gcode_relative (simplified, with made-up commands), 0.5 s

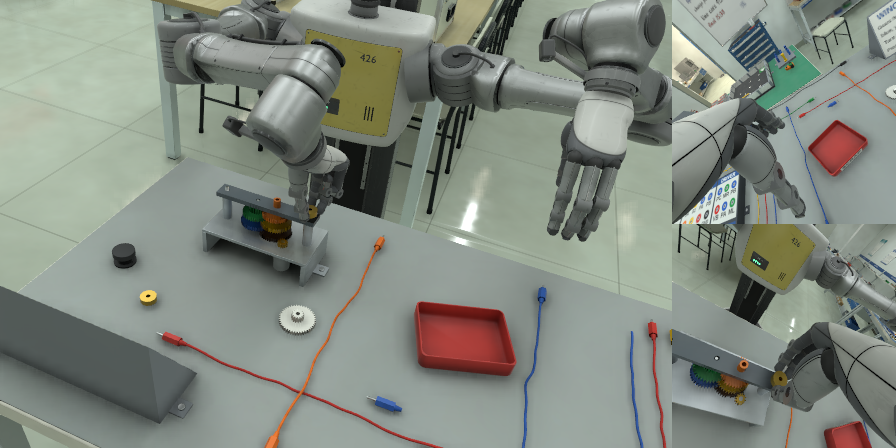R 596 66 125, 0 0 -100, -96 28 0, 18, tips 16 33 134, 26 68 135, 7 66 135, -11 47 60. L 601 413 245, 0 0 -100, -100 0 0, 104, tips 9 10 133, 25 -112 135, 6 -113 135, -11 -113 131. Camera 1286 244 648, -78 -15 -61, -27 96 11

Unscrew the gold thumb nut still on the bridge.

T1 G91 G1 X-0.2 Y-1.7 Z0.3 A-0.2 B0.0 C-42.6 S25.0
T1 M100 (thumb) -0.5 -5.1 1.3
T1 M100 (index) 0.1 3.2 0.1
T1 M100 (middle) 0.1 3.9 0.3
T2 G91 G1 X0.4 Y-0.8 Z0.0
